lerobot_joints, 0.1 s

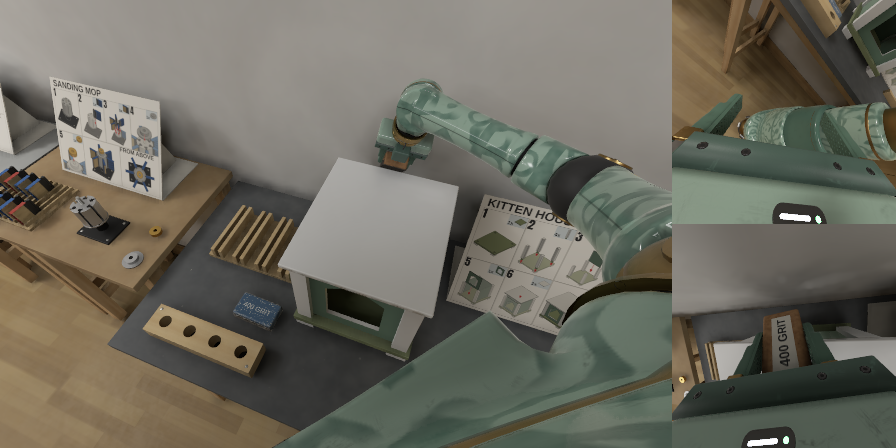R joints 40 50 -40 77 70 -83 -96, 541 -461 1107, 37 -15 -92, -67 -73 -15, 51. L joints -45 36 -2 77 -57 49 -118, 110 351 887, 54 -58 -62, -41 -82 41, 110. Torso joints 585. Base. Head -30 51. Camera 82 -38 1618, 55 -31 -78, -50 -87 0
{"right_j1.pos": 39.9, "right_j2.pos": 50.0, "right_j3.pos": -39.7, "right_j4.pos": 76.5, "right_j5.pos": 69.5, "right_j6.pos": -83.5, "right_j7.pos": -96.4, "right_grip.pos": 47, "left_j1.pos": -44.7, "left_j2.pos": 36.0, "left_j3.pos": -2.4, "left_j4.pos": 76.7, "left_j5.pos": -56.6, "left_j6.pos": 48.6, "left_j7.pos": -118.0, "left_grip.pos": 100, "t1.pos": 585.4, "forward.pos": 0.0, "left.pos": 0.0, "turn_left.pos": 0.0, "pan.pos": -29.9, "tilt.pos": 50.9}

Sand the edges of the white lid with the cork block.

{"right_j1.pos": 33.2, "right_j2.pos": 58.2, "right_j3.pos": -37.7, "right_j4.pos": 82.8, "right_j5.pos": 73.0, "right_j6.pos": -80.1, "right_j7.pos": -97.3, "right_grip.pos": 38, "left_j1.pos": -44.7, "left_j2.pos": 36.0, "left_j3.pos": -2.4, "left_j4.pos": 76.7, "left_j5.pos": -56.6, "left_j6.pos": 48.6, "left_j7.pos": -118.0, "left_grip.pos": 100, "t1.pos": 585.3, "forward.pos": 0.0, "left.pos": -0.1, "turn_left.pos": 0.0, "pan.pos": -29.9, "tilt.pos": 50.9}
